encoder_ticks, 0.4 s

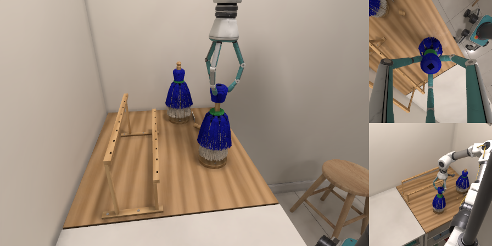R joints -4 121 -35 101 -59 50 88, 351 -551 287, 1 1 -100, 11 99 1, 48, tips 0 -30 198, 26 16 199, -27 16 199. Torso joints 529. Base. Camera 825 -114 518, -53 -69 -49, -79 61 1
1998,3420,1653,3201,1375,2612,3044,48,0,-30,198,26,16,199,-27,16,199,529,0,0,2048

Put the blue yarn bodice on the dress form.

1946,3385,1673,3187,1346,2580,3059,34,0,-17,195,9,5,193,-8,5,194,529,0,0,2048
